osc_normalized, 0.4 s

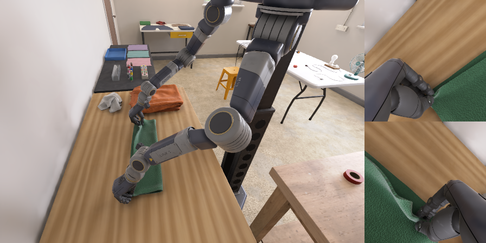R 502 -189 828, -18 0 -98, 98 3 -18, 2, tips 15 33 125, 22 49 125, 5 51 126, -13 48 123, -28 49 109. L 553 256 827, -17 2 -99, -98 9 17, 0, tips 17 -41 123, 22 -50 126, 4 -46 125, -13 -47 122, -27 -49 109. Base. Camera 448 661 1507, -19 -76 -62, -98 22 4

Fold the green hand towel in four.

[0.069, -0.015, 0.012, 0.002, -0.138, -0.044, 0.97, -0.018, -0.187, 0.064, 0.014, 0.161, 0.045, -0.007, 0.118, 0.025, -0.003, 0.100, 0.004, -0.007, 0.102, 0.006, 0.065, 0.000, 0.020, -0.015, -0.140, 0.000, 0.93, -0.014, 0.174, 0.059, 0.014, -0.166, 0.045, -0.005, -0.131, 0.025, -0.006, -0.099, 0.006, -0.013, -0.099, 0.006, 0.000, 0.000, 0.000]
